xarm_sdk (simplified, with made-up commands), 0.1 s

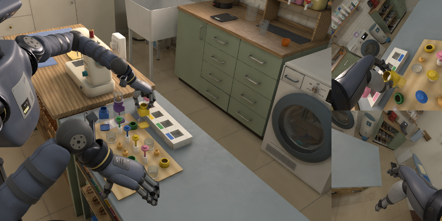R 474 -385 378, 0 0 -100, 100 0 0, 96, tips 15 -12 123, 21 106 124, 4 106 125, -13 107 122, -28 104 102. L 513 290 180, 0 0 -100, -100 -3 0, 27, tips 15 -24 124, 24 -64 126, 6 -67 125, -10 -40 61, -21 -40 55. Base. Camera 507 -902 987, 7 82 -57, 100 -6 4
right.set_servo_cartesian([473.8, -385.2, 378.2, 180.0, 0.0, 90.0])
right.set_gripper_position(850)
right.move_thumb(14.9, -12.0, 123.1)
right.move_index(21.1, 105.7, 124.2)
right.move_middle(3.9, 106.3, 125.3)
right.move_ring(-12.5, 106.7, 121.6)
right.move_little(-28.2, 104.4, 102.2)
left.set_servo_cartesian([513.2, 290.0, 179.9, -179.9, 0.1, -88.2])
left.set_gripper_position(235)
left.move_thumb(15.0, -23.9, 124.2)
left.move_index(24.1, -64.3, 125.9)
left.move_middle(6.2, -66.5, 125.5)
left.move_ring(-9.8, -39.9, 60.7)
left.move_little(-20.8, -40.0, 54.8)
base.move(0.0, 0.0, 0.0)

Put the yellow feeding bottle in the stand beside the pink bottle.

right.set_servo_cartesian([474.1, -384.9, 378.1, 180.0, 0.0, 90.0])
left.set_servo_cartesian([536.5, 333.2, 189.8, -179.9, 0.1, -87.2])
left.set_gripper_position(103)
left.move_thumb(16.2, -39.1, 120.3)
left.move_index(22.7, -55.7, 123.6)
left.move_middle(6.0, -58.5, 122.7)
left.move_ring(-9.9, -40.0, 58.4)
left.move_little(-20.9, -39.5, 54.2)
base.move(-0.1, 0.0, 0.0)
